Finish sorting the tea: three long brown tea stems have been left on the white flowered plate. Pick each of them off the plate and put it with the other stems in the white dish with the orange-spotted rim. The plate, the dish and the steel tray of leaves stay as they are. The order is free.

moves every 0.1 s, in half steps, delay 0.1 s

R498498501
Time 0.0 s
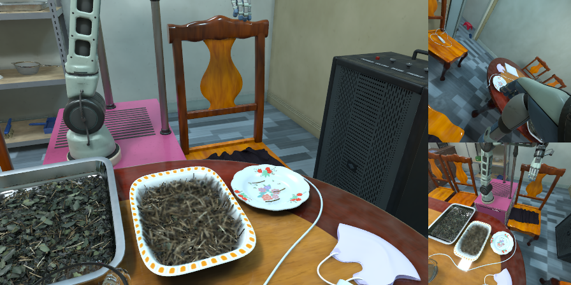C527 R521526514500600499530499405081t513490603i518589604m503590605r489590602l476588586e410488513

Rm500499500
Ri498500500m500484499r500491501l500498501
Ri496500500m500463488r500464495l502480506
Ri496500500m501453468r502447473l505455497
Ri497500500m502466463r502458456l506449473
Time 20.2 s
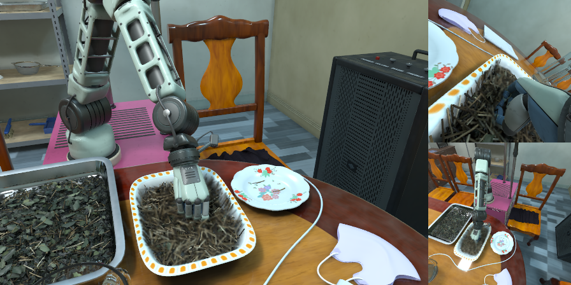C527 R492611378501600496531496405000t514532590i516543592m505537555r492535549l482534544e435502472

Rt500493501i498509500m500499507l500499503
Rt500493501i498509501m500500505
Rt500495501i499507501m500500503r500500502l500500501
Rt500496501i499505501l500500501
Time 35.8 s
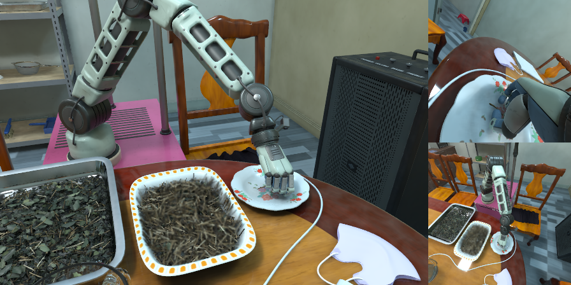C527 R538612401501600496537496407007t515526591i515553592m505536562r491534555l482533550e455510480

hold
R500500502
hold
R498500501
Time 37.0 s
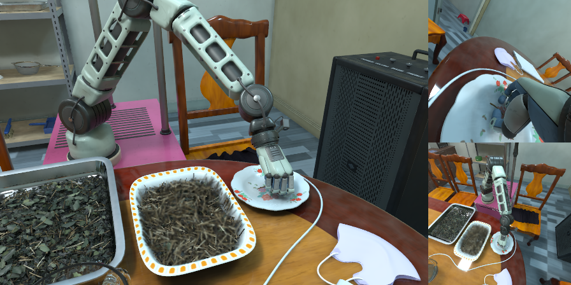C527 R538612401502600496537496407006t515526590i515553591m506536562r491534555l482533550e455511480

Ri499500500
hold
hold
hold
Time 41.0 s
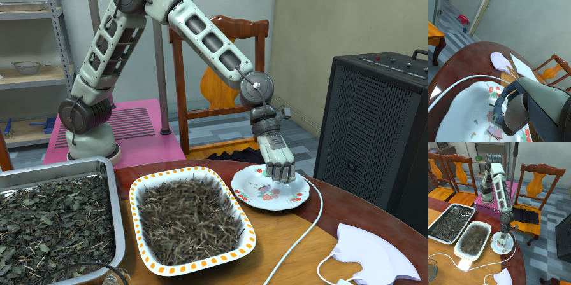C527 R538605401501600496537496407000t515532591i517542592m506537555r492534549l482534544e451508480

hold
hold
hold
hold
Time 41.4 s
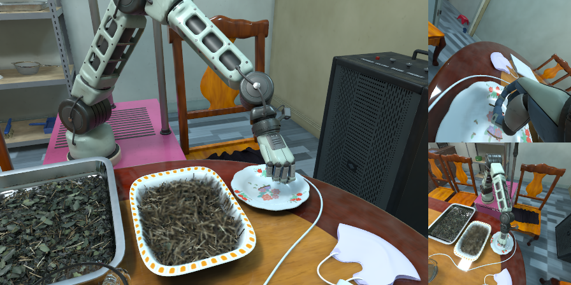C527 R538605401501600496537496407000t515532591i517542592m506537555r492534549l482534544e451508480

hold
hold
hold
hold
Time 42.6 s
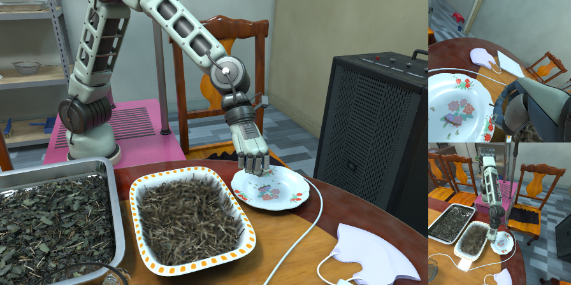C527 R519593391501600496534496406000t515532591i517542592m506537555r492534549l482534544e439501479

R412502455500504500500
R425520462500504500500
R436532467
R456540478500502500500
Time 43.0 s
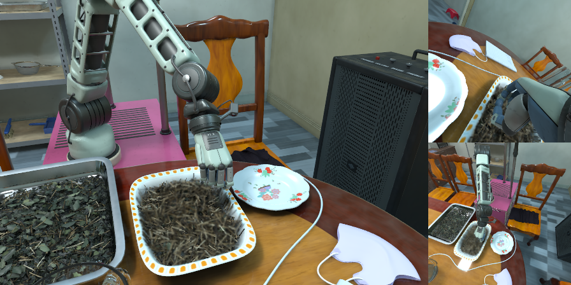C527 R501596382501600496531496405000t515532591i517542592m506537555r492534549l482534544e430498476

R472544487500502500500
R481544494t502504498i500496497r500501499
R488538497
R492528498
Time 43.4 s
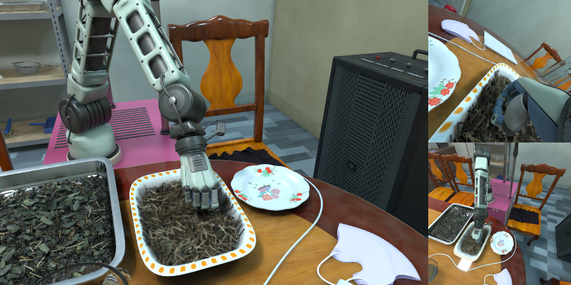C527 R495606379501600497531496405000t515532591i517542592m506537555r492535549l482534544e432500473

R492524500t499505497
R488518499
R490510498
R494504499
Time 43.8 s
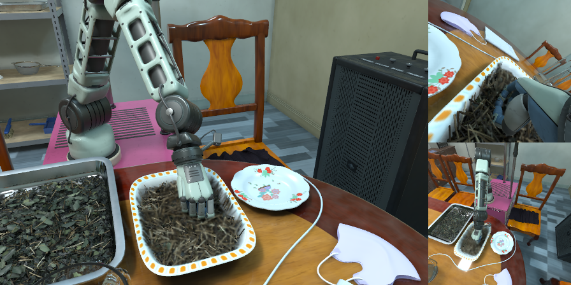C527 R494611378501600496531496405000t515532590i517542592m506537555r492535548l482534544e435502472

R496502501
hold
hold
hold
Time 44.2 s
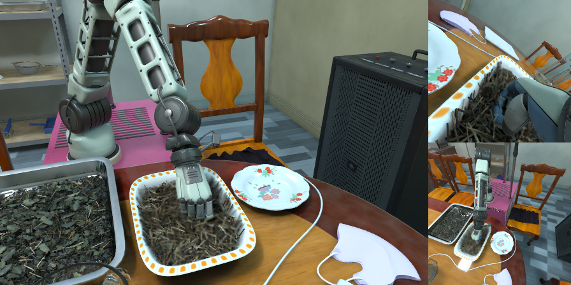C527 R493611378501600496531496405000t515532590i517543591m506537555r492535548l482534544e435502472

hold
hold
Rt500505498
Rt500503499i500497498
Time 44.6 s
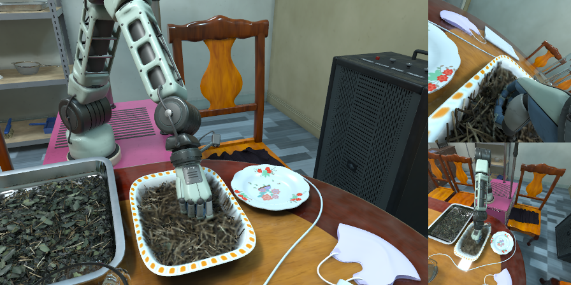C527 R493611378501600496531496405000t515532590i517543591m506537555r492535548l482534544e435502472

Rt500499499i499502499m500499503r500500502l501499502
Rt499495500i498508500m500500505r500499503l500499504
Rt499493501i498510501m500500505r500499506
Rt499493501i497510501m500500505
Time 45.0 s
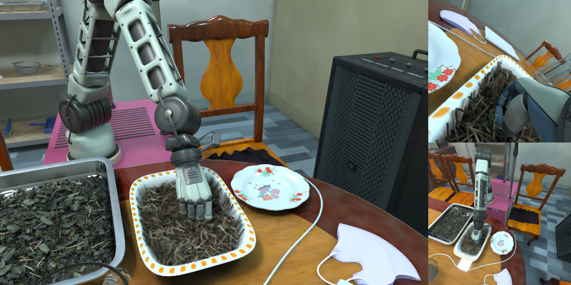C527 R493611378501600496531496405001t515529589i516549591m506537559r492534552l482533547e436502472

Rt500494501i498507500r500499504l500500501
Rr500500502l500500501
Rl500500501
Rt500498502i499501501l500500501
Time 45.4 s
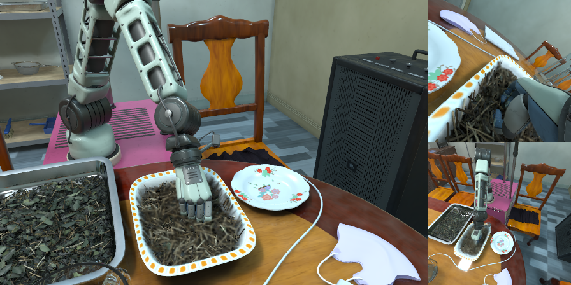C527 R493611378501600496531496405008t515525590i515555591m506537562r492534556l482533548e436502472

Rl500500501
R500496500t500499501i499500501
Ri499499500
Rt500501500
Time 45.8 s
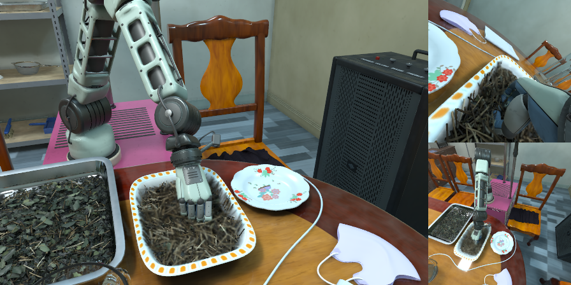C527 R493611378501600497531496405010t514524591i514555592m506537562r492534556l482533549e435502472

Ri500498500
hold
Rt500501500
Ri500499500
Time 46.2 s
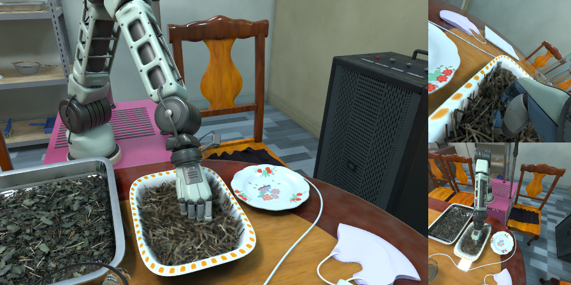C527 R493611378501600496531496405008t515525591i515554592m506537562r492534556l482533550e435502472

Rt500501499
hold
R499498504
hold
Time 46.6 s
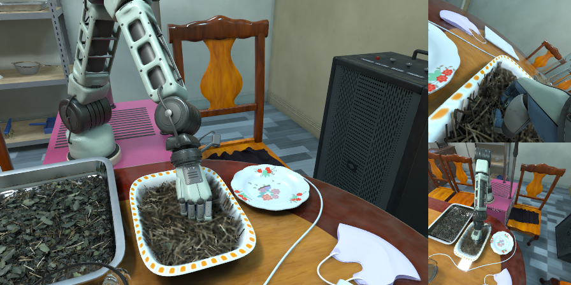C527 R493611378501600497531496405006t515526590i515553592m506537562r492534556l482533550e435502472

R500498502
hold
hold
hold
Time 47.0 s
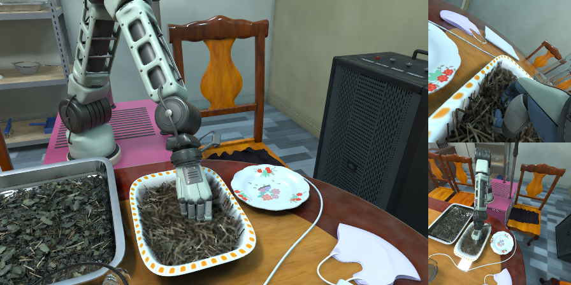C527 R493611378501600496531496405006t515526590i515553592m506537562r492534556l482533550e436502472

hold
hold
R500494502
R505472505
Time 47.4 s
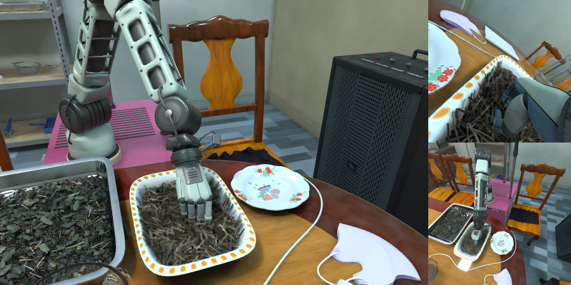C527 R493611378501600497531496405006t515526590i515553592m506537562r492534556l482533550e436502472

R512446511500498500500
R529428525
R546424539500498500500
R564438554
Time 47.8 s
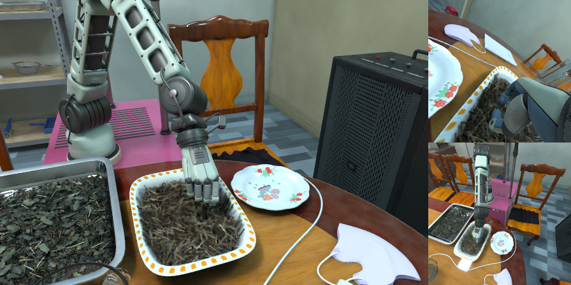C527 R498599382501600497532496405006t515526590i515553592m506537562r492534556l482533550e431499475

R574460562500498500500
R580488564498496500500
R580510564
R569532557500498500500
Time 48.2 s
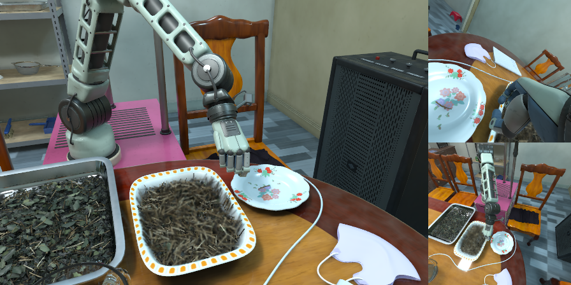C527 R515593395501600496533496406006t515526590i515553592m506537562r492534556l482533550e433498481

R551544545500498500500
R534540530
R520532519500498500500
R504516507
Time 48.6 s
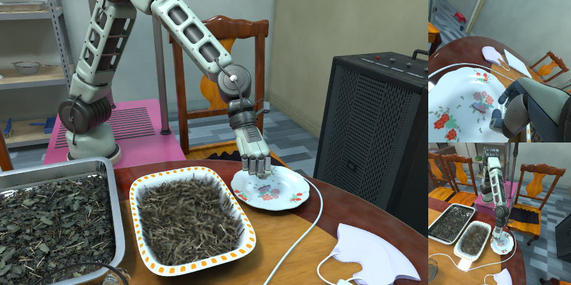C527 R525602403501600496535496406006t515526590i515553592m506537562r492534556l482533550e443502484

R500504502
hold
hold
hold
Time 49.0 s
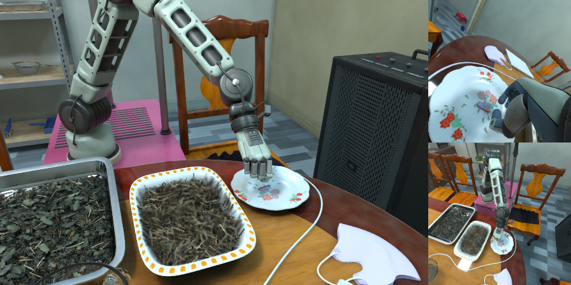C527 R526604403501600496535496406006t515526590i515553592m506537562r492534556l482533550e445503485

hold
hold
hold
hold
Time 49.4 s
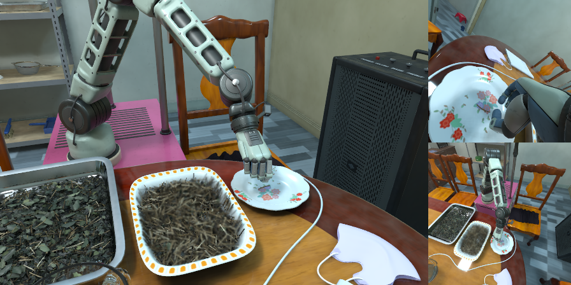C527 R526604403501600496535496406006t515526590i515553592m506537562r492534556l482533550e444503484

hold
hold
hold
hold
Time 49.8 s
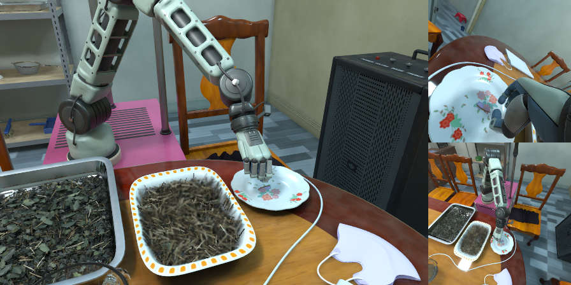C527 R526604403501600496535496406006t515526590i515553592m506537562r492534556l482533550e444503484

hold
hold
R496496499
hold
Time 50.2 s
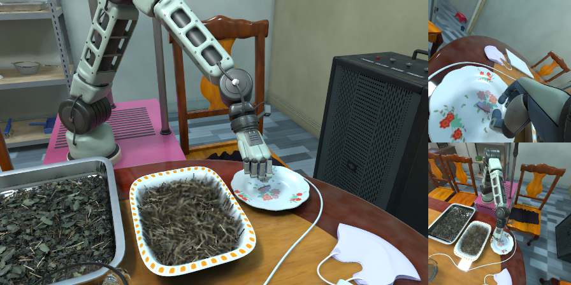C527 R526604403501600496535496406006t515526590i515553592m506537562r492534556l482533550e444503484

hold
R500498502
hold
hold
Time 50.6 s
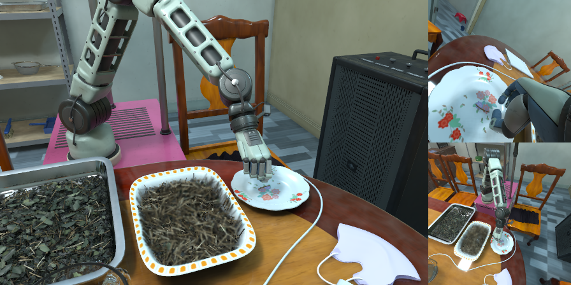C527 R525604403501600496535496406006t515526590i515553592m506537562r492534556l482533550e444503484

hold
R505506505500492498500
R510516509500484498500
R510524509500482500500
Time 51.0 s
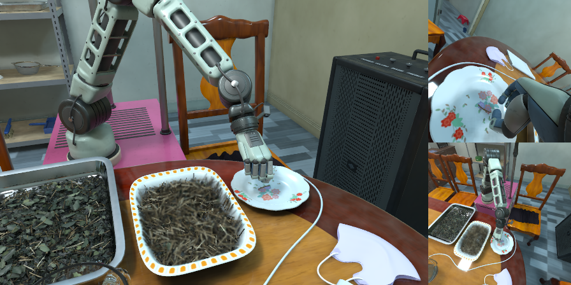C527 R526605404502600496539496408006t515526590i515553592m506537562r492534556l482533550e444503484

R512528509500482500500
R507522504500486500500
R501514502498490500500
R501506504
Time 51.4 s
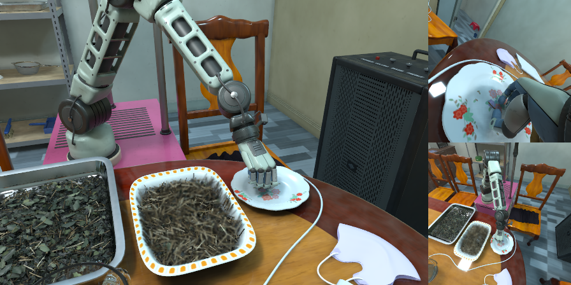C527 R529611404502600496549496413006t515526590i515553592m506537562r492534556l482533550e446504481

hold
hold
hold
hold
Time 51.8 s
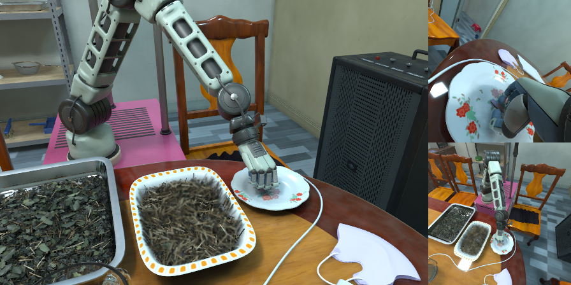C527 R529611405502600496550495414006t515526590i515553592m506537562r492534556l482533550e446505481

hold
hold
hold
R498498500
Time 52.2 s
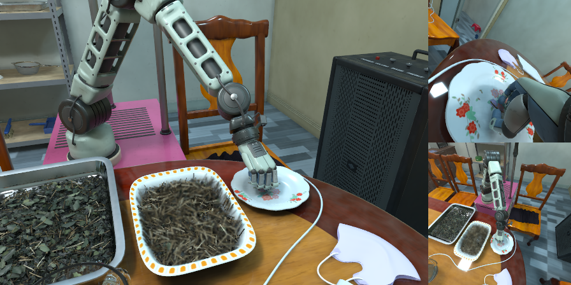C527 R529611405502600496550495414006t515526590i515553592m506537562r492534556l482533550e446505481

R498500500
hold
R500500502
R500500502
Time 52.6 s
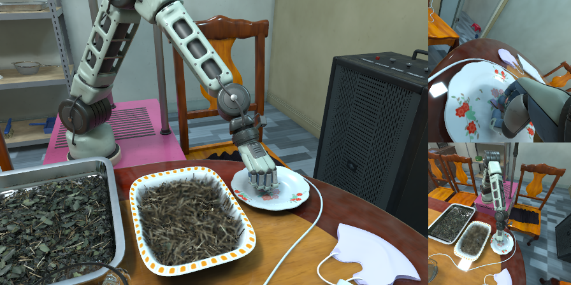C527 R529612405502600496550495414006t515526590i515553592m506537562r492534556l482533550e447505481

hold
R498500501
hold
hold
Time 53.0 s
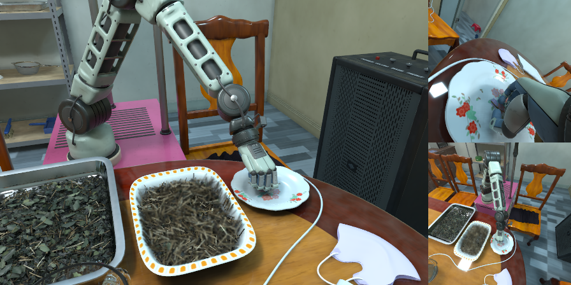C527 R529612405502600496550495414006t515526590i515553592m506537562r492534556l482533550e447505481

hold
Rt500500501
hold
hold
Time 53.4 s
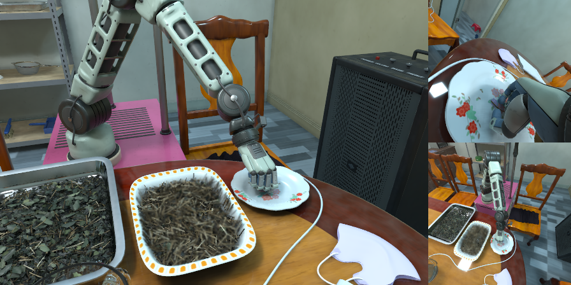C527 R529612405502600496550495414006t515526590i515553592m506537562r492534556l482533550e447505481

Ri500498500
Rt500504500i501495500
hold
Ri501495500
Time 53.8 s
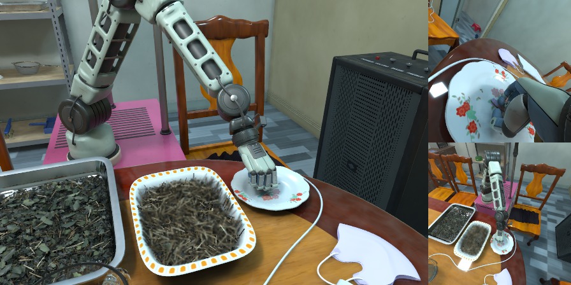C527 R529612405502600496550495414002t515528590i515550592m506537562r492534556l482533550e447505481

Rt500502500i500495500
Rt500502500i500495500
R500500502t500503500
Rt500504500
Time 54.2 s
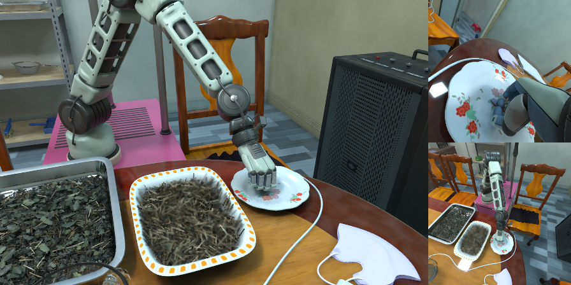C527 R529612405502600496550495414000t515531590i516544591m506537562r492534556l482533550e447505481

Ri500499500
Rt500499500
Rt501502498i501496498m500500499r500500498l501500499
Rm500500497l501500498
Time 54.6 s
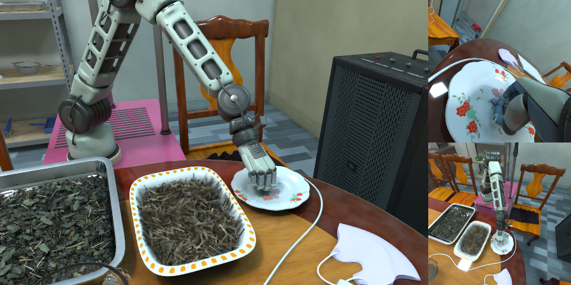C527 R529612405502600496550495414000t515532590i516543591m506537562r492534555l482533549e447505481

R498498501t501504498i501496498r500500497
Rt500504498m500500497l500500498
Rm500500497r500500498l500500498
hold
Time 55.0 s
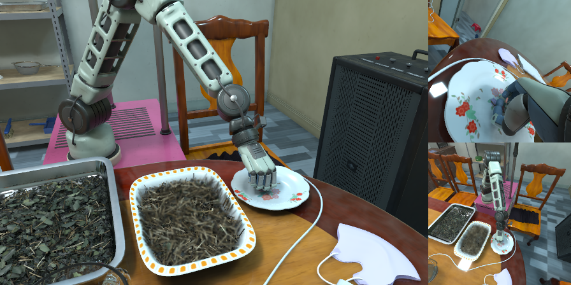C527 R529612405502600496550495414000t515532590i517542591m506537559r492534553l482533547e447505481

Rm500500497r500500498l500501498
hold
Rm500500498r500500498
hold
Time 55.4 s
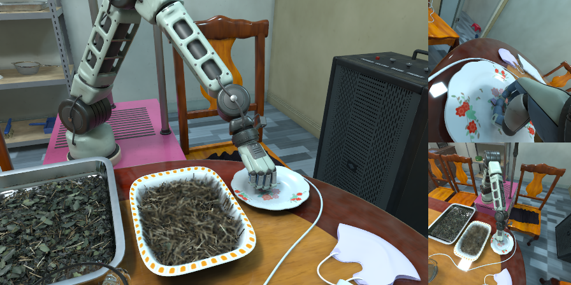C527 R529612405502600496550495414000t515532590i517542591m506537555r492534551l482534545e447505481

hold
R500490502m500501499r500501499l500501499
R500484502
R500480502
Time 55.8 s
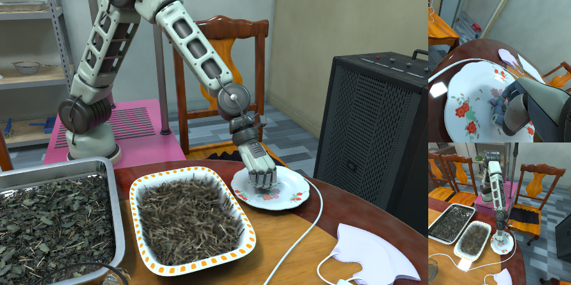C527 R529611405502600496550495414000t515532590i517542591m506537554r492534549l482535544e447505481

R498478501
R498472501r499501499
R500468500
R500478500
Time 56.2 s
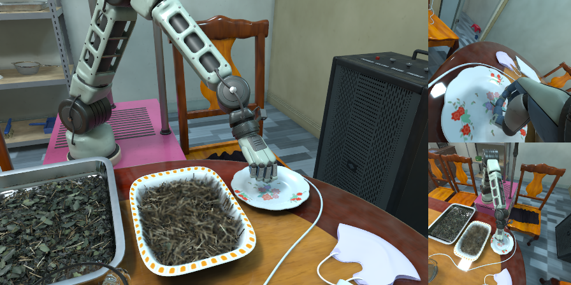C527 R529606405502600496550495414000t515532590i517542591m506538554r491535549l482535544e444503481

hold
hold
hold
hold
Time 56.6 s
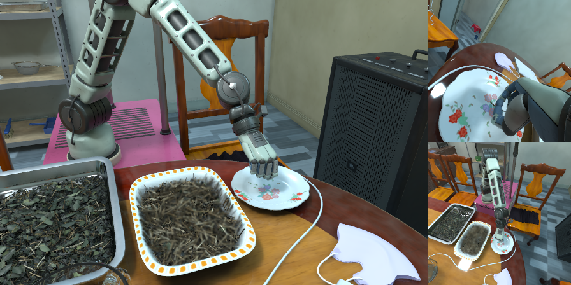C527 R529605405502600496550495414000t515532590i517542591m506538554r491536548l482535544e442503481

hold
R499498504
hold
hold
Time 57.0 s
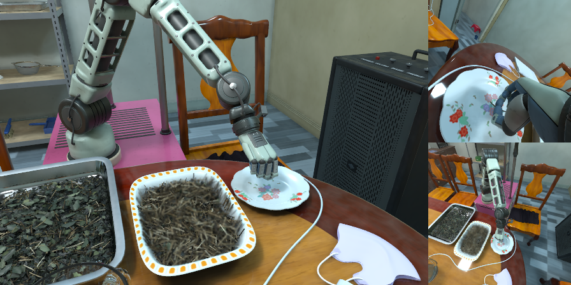C527 R529605405502600496550495414000t515532590i517542591m506538554r491536548l482535544e442503481

hold
hold
hold
hold
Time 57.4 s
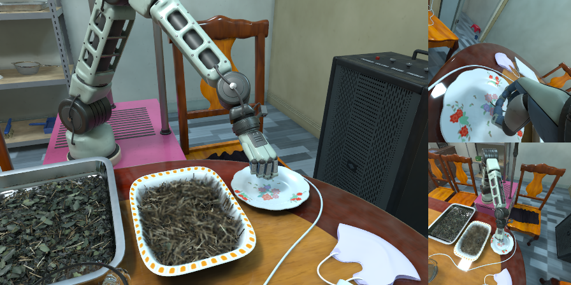C527 R529605405502600496550495414000t515532590i517542591m506538554r491536548l482535544e442503481

hold
hold
hold
hold
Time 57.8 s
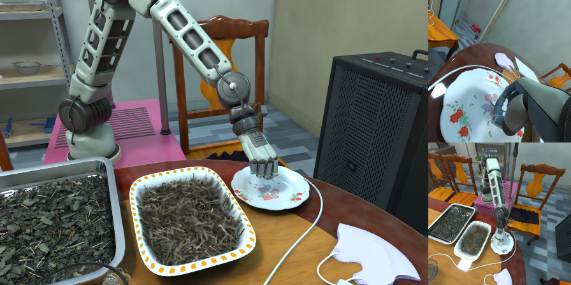C527 R529605405502600496550495414000t515532590i517542591m506538554r491536548l482535544e442503481

hold
hold
hold
hold
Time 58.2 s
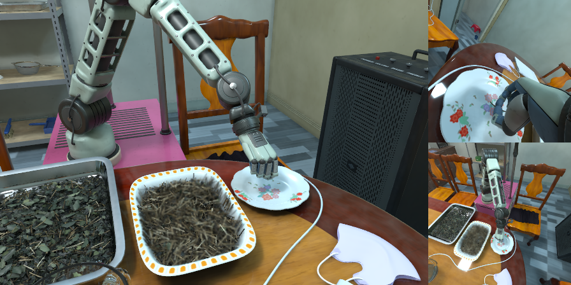C527 R529605405502600496550495414000t515532590i517542591m506538554r491536548l482535544e442503481

hold
hold
hold
R488478491500504500500
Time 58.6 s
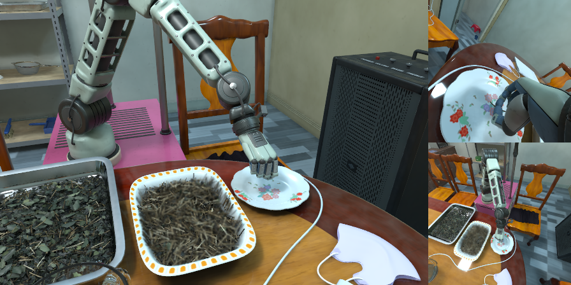C527 R529605405502600496550495414000t515532590i517542591m506538554r491536548l482535544e442503481

R474460480502508500500
R456452467502510500500
R442452456500510500500
R434460448500510500500
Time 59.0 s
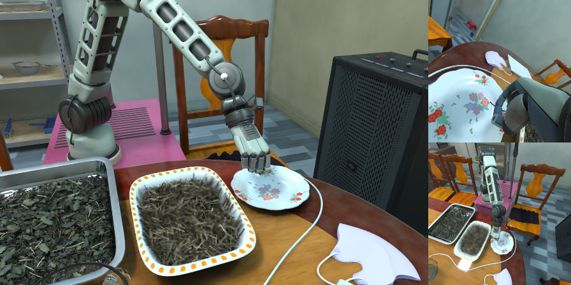C527 R522597399502600497545496411000t515532590i517542591m506538554r491536548l482535544e437500480

R429472445500510500500
R429488445500512500500t501504499
R431502445500512500500
R441522454500510500500
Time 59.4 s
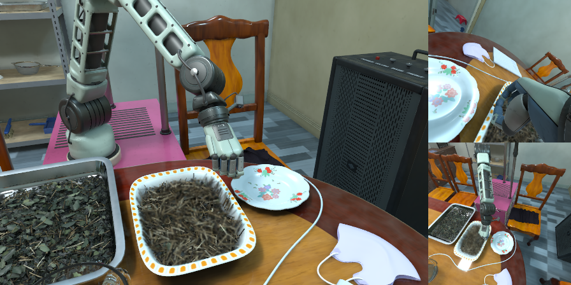C527 R507593387502600497538496407000t515533590i517542591m506538554r491536548l482535544e429497477

R449534462500510500500
R467542476500508500500
R479542485500506500500
R487540495
